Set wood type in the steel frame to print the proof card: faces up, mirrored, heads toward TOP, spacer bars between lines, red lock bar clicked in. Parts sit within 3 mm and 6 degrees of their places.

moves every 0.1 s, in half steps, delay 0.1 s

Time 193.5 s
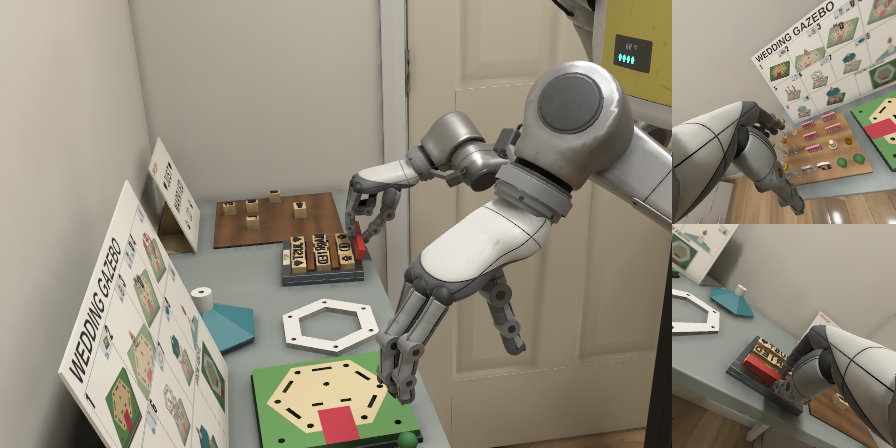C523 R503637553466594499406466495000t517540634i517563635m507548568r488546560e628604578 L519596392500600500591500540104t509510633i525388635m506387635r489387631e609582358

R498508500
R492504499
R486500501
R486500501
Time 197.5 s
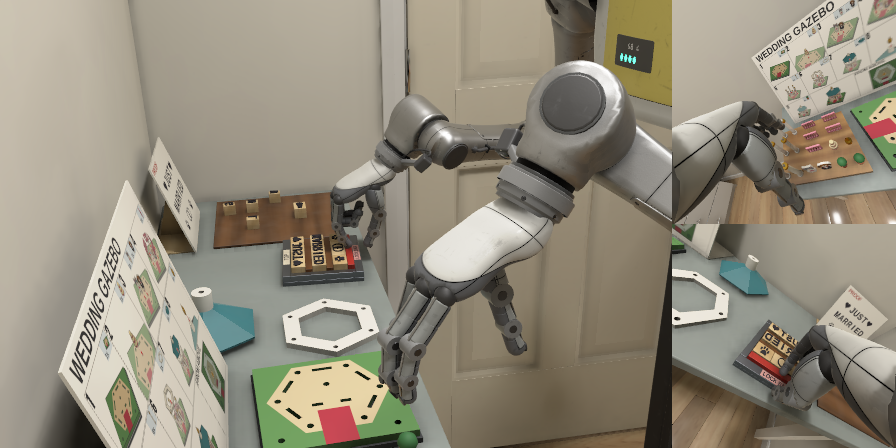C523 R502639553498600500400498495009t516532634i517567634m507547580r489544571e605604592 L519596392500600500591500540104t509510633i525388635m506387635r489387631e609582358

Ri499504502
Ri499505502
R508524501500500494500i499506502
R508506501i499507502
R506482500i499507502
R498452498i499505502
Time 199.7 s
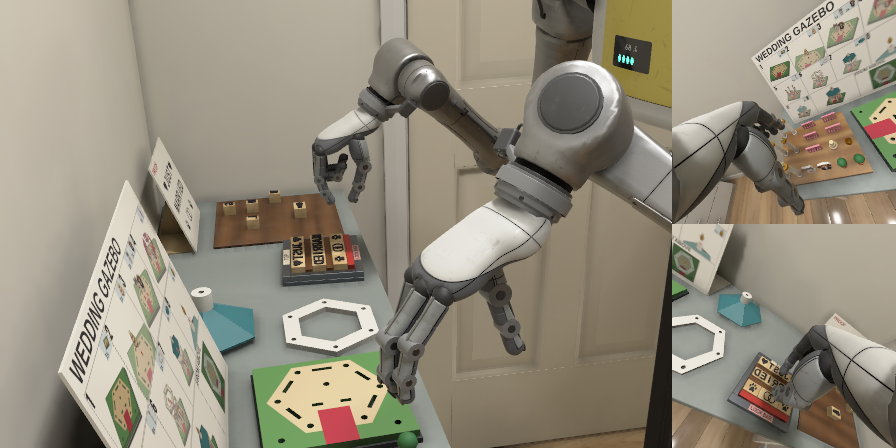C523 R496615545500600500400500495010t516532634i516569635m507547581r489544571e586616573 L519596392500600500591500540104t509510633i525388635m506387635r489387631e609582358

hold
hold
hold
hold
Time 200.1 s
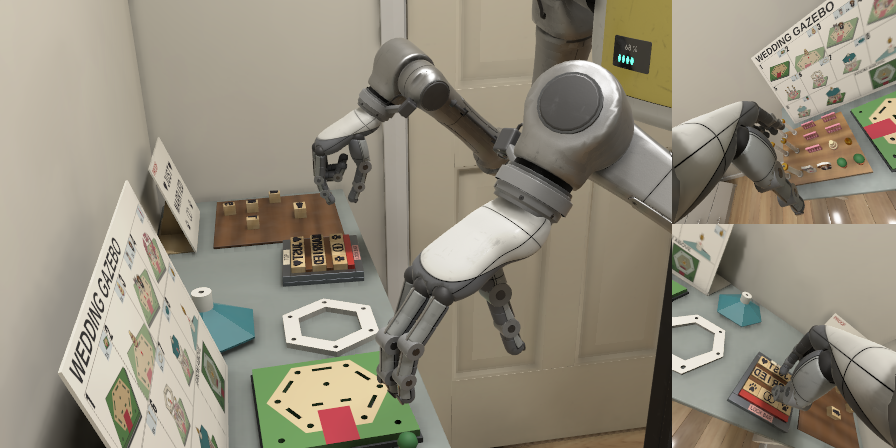C523 R496615545500600500400500495010t516532634i516569635m507547581r489544571e586616573 L519596392500600500591500540104t509510633i525388635m506387635r489387631e609582358

hold
hold
hold
hold
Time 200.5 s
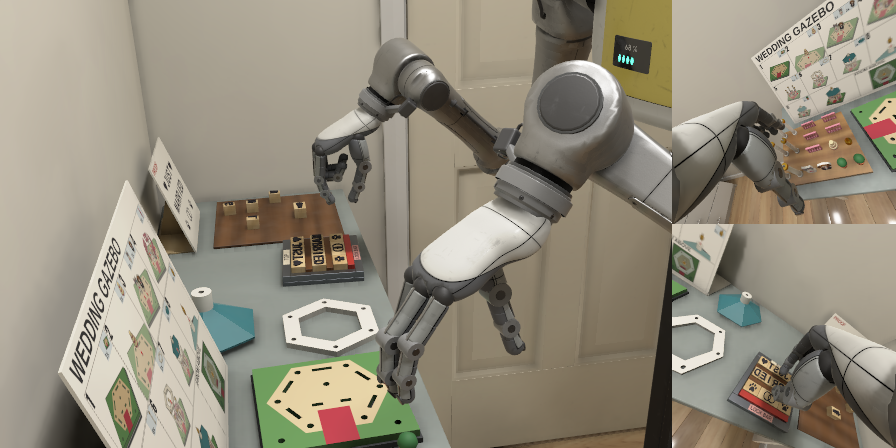C523 R496615545500600500400500495010t516532634i516569635m507547581r489544571e586616573 L519596392500600500591500540104t509510633i525388635m506387635r489387631e609582358

done
